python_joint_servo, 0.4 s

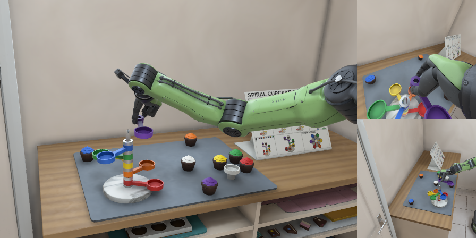R joints 34 55 74 -111 113, 439 -678 269, 26 -33 -91, -74 -67 2, 14, tips 14 26 124, 15 66 125, 6 45 62, -10 44 56. Torso joints 800. Base. Camera 639 426 671, -27 -90 -34, -96 27 5
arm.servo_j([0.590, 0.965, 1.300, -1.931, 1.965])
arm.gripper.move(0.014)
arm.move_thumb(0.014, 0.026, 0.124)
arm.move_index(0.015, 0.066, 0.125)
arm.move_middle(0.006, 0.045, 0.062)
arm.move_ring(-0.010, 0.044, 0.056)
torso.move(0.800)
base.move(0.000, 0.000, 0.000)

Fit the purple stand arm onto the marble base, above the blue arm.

arm.servo_j([0.640, 0.918, 1.279, -1.845, 1.886])
arm.gripper.move(0.000)
arm.move_thumb(0.016, 0.047, 0.118)
arm.move_index(0.018, 0.046, 0.119)
arm.move_middle(0.006, 0.044, 0.063)
